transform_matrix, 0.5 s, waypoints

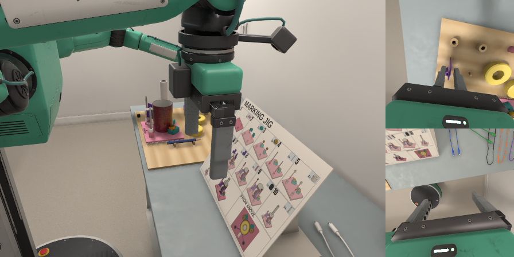R 425 -548 385, 0 0 -100, 0 -100 0, 110. L 686 449 67, 0 0 -100, 0 -100 0, 21. Base. Camera 313 -871 579, 26 86 -44, 96 -28 2
right matrix: 1.000 0.000 -0.002 0.425 0.000 -1.000 0.001 -0.548 -0.002 -0.001 -1.000 0.385; gripper: 0.110
left matrix: 1.000 -0.004 -0.002 0.686 -0.004 -1.000 -0.001 0.449 -0.002 0.001 -1.000 0.067; gripper: 0.021
base: 0.000 0.000 0.000

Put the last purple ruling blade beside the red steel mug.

right matrix: 1.000 0.000 -0.001 0.425 0.000 -1.000 0.001 -0.548 -0.001 -0.001 -1.000 0.384
left matrix: 1.000 -0.004 0.006 0.686 -0.004 -1.000 0.001 0.449 0.006 -0.001 -1.000 0.066; gripper: 0.000
